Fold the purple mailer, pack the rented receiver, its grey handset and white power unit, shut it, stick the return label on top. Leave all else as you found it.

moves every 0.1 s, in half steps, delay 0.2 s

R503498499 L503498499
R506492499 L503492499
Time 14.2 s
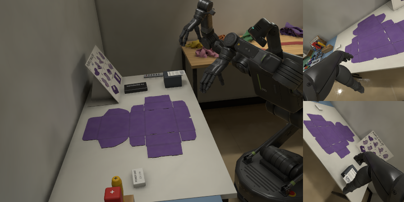C527 R551614653500600500408500461096t515488623i521606624m504606625r487607622l472604602e588628706 L559640548500600500592500539096t515512623i521394624m504394625r487393622l472396602e621608490

R507482500e502488501 L504482501e493502503
R507470500499500502500e505476503 L507468500499500502500e493496503
R507458500e507464504 L507458500e497486505
R509450501501500503500e508454503 L507450500499500502500e502474508
R507442500e504448498 L504442501e504468512
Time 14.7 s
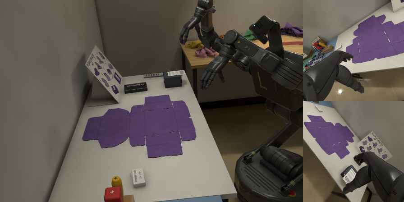C527 R552609653500600499408499461096t515488623i521606624m504606625r487607622l472604602e589624706 L560634548500600499592501539096t515512623i521394624m504394625r487393622l472396602e621606491

R503440499e501448496 L503440499e504468512
R501444498e502450497 L501444498e504468512
R501450498e506454502 L501452498e508466510
R504450498e509452501 L503452499e509464508
R504454498e508456503 L503456499e509466508
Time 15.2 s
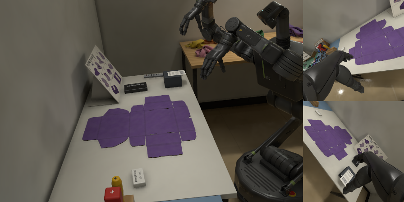C527 R552597654499600500408499461096t515488623i521606624m504606625r487607622l472604602e590613705 L560622548500600499592501539096t515512623i521394624m504394625r487393622l472396602e622600493

R501452498e506456502 L503454499e508466510
R501452498e506454502 L501452498e508464510
R501450498e509450501 L501450498e508462510
R501454498e507456500 L502456497e507466507
R501460498e504462501 L502462497e506472506
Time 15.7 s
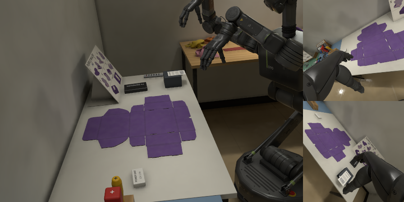C527 R552584654499600500408499461096t515488623i521606624m504606625r487607622l472604602e592599705 L560610548499600499592501539096t515512623i521394624m504394625r487393622l472396602e624589496

R502456497e503460499 L501458498e504470508
R502452497500500500500e506454499 L501452498e503464509
R501454498e506456499 L503456499e504466508
R501458498e503462499 L502460497e503472509
R501456498e499460497 L501458498e501472510
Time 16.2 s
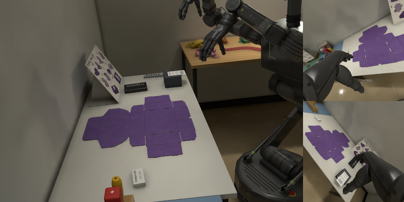C527 R552574653499600500408499461096t515488623i521606624m504606625r487607622l472604602e592588705 L560600548499600499592501539096t515512623i521394624m504394625r487393622l472396602e626581498

R499454497e499458497 L501456498e501470510
R499454497e501456498 L501456498501500498500e499470512
R502462497501500498500e503460502 L501462498e499476509
R502470497e502470501 L501472498e497488508
R501482498e498486499 L501484498e494502508
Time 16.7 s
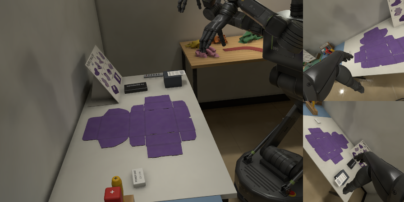C527 R551565653499600500408499461096t515488623i521606624m504606625r487607622l472604602e592580704 L560591548500600499592500539096t515512623i521394624m504394625r487393622l472396602e626575500

R501492498e495500497 Le494512508
hold
hold
L504496498
L504496498
